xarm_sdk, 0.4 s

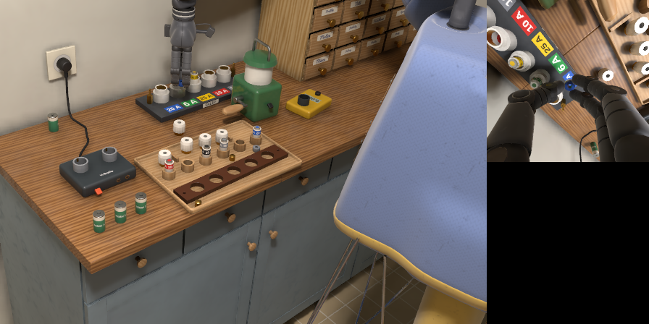R 761 -56 977, -1 1 -100, -56 83 1, 10, tips 0 -17 177, 15 17 179, -15 14 178. Camera -201 1221 1817, 41 -71 -57, -83 -55 9
arm.set_servo_cartesian([761.1, -56.2, 977.1, 179.2, -0.4, -145.8])
arm.set_gripper_position(54)
arm.move_thumb(0.0, -17.0, 176.7)
arm.move_index(15.2, 16.6, 178.5)
arm.move_middle(-15.2, 13.8, 178.0)

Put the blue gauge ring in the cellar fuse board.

arm.set_servo_cartesian([829.5, -54.5, 969.0, 180.0, 0.3, -130.8])
arm.set_gripper_position(0)
arm.move_thumb(0.0, -14.7, 176.0)
arm.move_index(15.2, 13.7, 177.2)
arm.move_middle(-15.2, 12.5, 177.7)
